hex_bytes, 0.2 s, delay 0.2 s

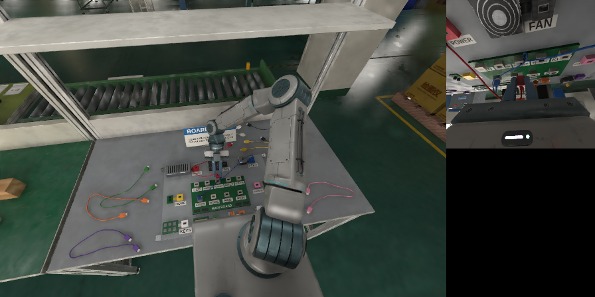R -26 722 402, 3 78 -63, 100 1 5, 16. Base. Camera 802, 0 79 61, 100 0 0

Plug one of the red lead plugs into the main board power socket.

81D7FC8187CB7B77B8FF0800800800
